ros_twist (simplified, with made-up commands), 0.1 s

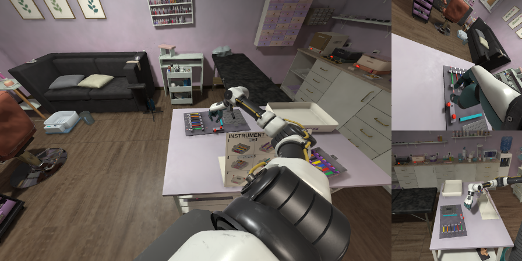R 448 -542 182, 1 -1 -100, 90 44 1, 6, tips 15 31 124, 16 62 125, 6 43 74, -10 40 66, -21 39 60. Base. Head -40 45. Camera 53 -60 712, 54 -45 -71, -64 -77 0

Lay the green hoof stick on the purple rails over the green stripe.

twist: {linear: {x: 0.089, y: 0.116, z: 0.012}, angular: {x: -0.21, y: 0.31, z: -0.76}}
gripper: {position: 0.006}
thumb: {thumb_x: 0.000, thumb_y: 0.000, thumb_z: 0.000}
index: {index_x: 0.000, index_y: 0.000, index_z: 0.000}
middle: {middle_x: 0.000, middle_y: 0.000, middle_z: 0.000}
ring: {ring_x: 0.000, ring_y: 0.000, ring_z: 0.000}
little: {little_x: 0.000, little_y: 0.000, little_z: 0.000}
cmd_vel: {linear: {x: 0.000, y: 0.000}, angular: {z: 0.00}}
head: {pan: 0.00, tilt: 0.00}
